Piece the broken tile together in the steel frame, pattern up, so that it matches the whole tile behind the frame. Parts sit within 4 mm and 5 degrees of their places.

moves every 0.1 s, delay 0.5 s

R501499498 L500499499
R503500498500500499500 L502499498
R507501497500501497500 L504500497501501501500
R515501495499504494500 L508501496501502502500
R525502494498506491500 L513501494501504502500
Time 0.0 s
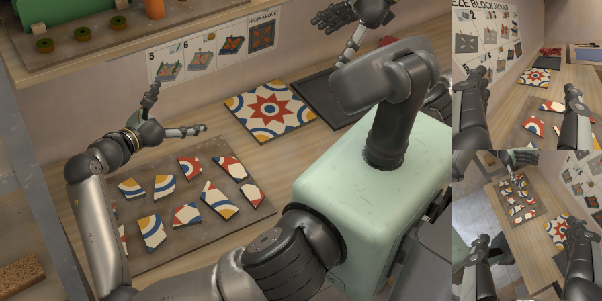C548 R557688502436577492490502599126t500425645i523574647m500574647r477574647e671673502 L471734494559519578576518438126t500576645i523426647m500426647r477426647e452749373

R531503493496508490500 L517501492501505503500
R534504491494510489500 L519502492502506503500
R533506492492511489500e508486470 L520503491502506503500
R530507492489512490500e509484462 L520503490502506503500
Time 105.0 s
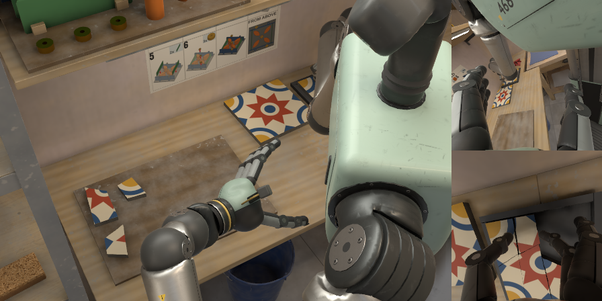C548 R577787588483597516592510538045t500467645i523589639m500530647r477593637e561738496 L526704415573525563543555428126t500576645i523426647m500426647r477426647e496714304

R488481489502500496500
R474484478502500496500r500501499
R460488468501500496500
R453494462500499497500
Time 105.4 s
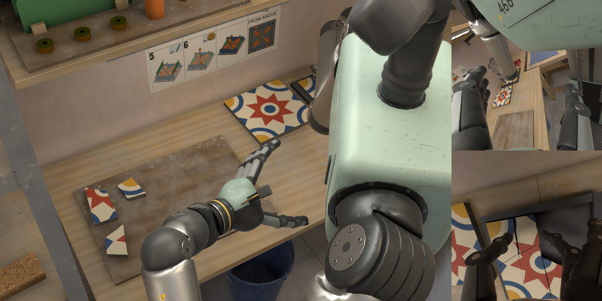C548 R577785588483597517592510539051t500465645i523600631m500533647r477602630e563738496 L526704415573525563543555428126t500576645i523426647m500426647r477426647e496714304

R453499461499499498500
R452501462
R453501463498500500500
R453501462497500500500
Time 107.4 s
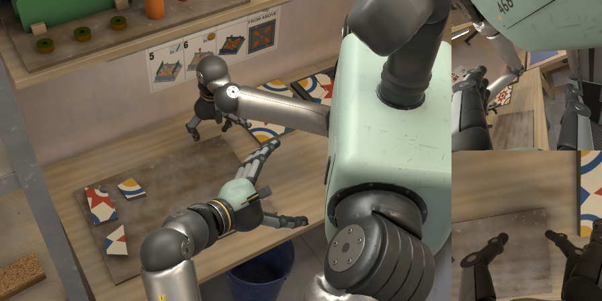C548 R483777517496599510592500539063t500458645i523602629m500540647r477601630e565740491 L526704415573525563543555428126t500576645i523426647m500426647r477426647e496714304

R453499464498500500500
R452499464498500500500
R453499465498500500500
R454500466498500500500
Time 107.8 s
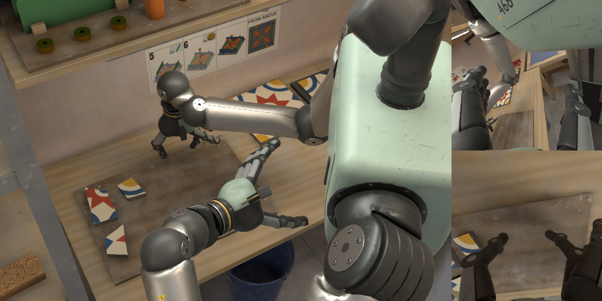C548 R461777501498600507592499540063t500458645i523602629m500540647r477601630e545738487 L526704415573525563543555428126t500576645i523426647m500426647r477426647e496714304

R454502467
R461503472499500501500
R469504477499501501500
R481503486
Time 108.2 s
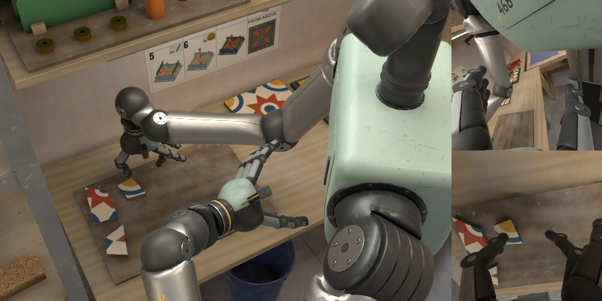C548 R443777487499600504592499540063t500458645i523602629m500540647r477601630e529735479 L526704415573525563543555428126t500576645i523426647m500426647r477426647e496714304

R490501493499500501500
R497500498
hold
R502499501500500500500
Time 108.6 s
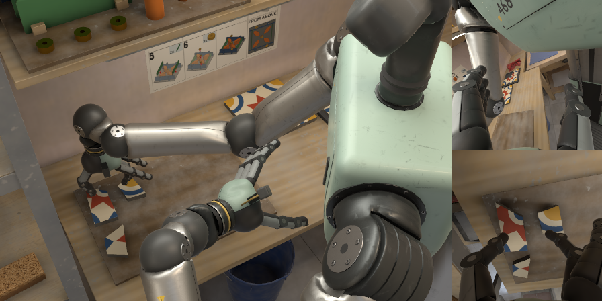C548 R423778472500600501591499541063t500458645i523602629m500540647r477601630e511724466 L526704414573525563543555428126t500576645i523426647m500426647r477426647e496714304

hold
hold
hold
hold
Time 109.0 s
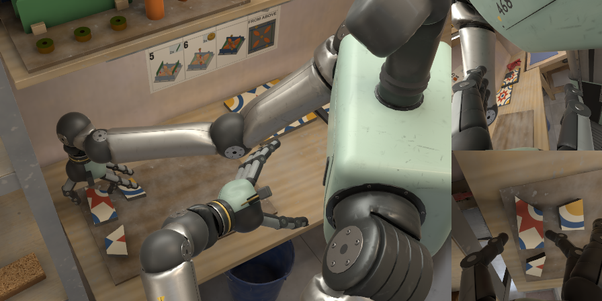C548 R416779467500600500592500540063t500458645i523602629m500540647r477601630e505719461 L526704414573525563543555428126t500576645i523426647m500426647r477426647e496714304

R502499501
hold
R502499501
hold
hold
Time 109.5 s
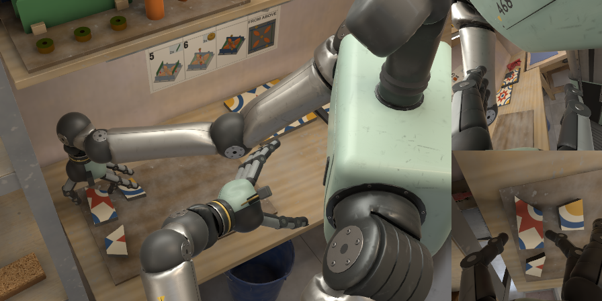C548 R417779467500600500591500540063t500458645i523602629m500540647r477601630e505719461 L526704414573525563543555428126t500576645i523426647m500426647r477426647e496714303

R508504498
R512509497500499500500
R509511498
R504511500
R502512500
R501510500
R501506501
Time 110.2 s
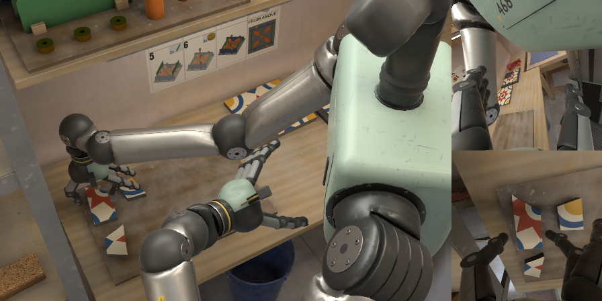C548 R419781466500600500591500541063t500458645i523602629m500540647r477601630e507721461 L526704414573525563543555428126t500576645i523426647m500426647r477426647e496714304

R501503501
hold
R502499501
hold
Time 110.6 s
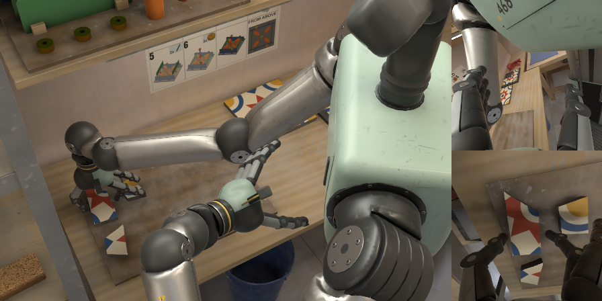C548 R420787466500600500591500541063t500458645i523602629m500540647r477601630e508722460 L526704414573525563543555428126t500576645i523426647m500426647r477426647e496714304

hold
Rt500502500m500498500
Rt500505500m500495500
hold
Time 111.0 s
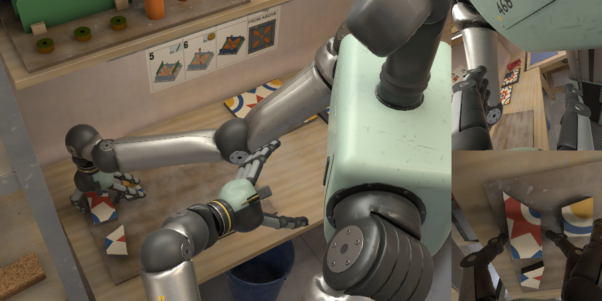C548 R420788466500600500591500541063t500458645i523602629m500540647r477601630e507722459 L526704414573525563543555428126t500576645i523426647m500426647r477426647e496714304

Rt500505500m500495500
Rt500499500m500495500
Rm500495500
Rm500495500
Rt500501500m500499499
Rt500505500i500499502m500494499r500500499
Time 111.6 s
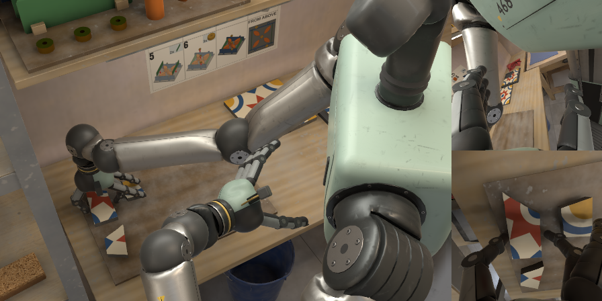C548 R420788466500600500591500541057t500461645i523602629m500536647r477601630e508722459 L526704414573525563543555428126t500576645i523426647m500426647r477426647e496714304

Rt500508499i500496504m500489497r500497502
R501498500t500510499i500494505m500487497r500494505
R501494500i500492507m500487497r500494505
R501488500t500509499i500492506m500486497r500495503
R501483500t500509499i500495504r500496502
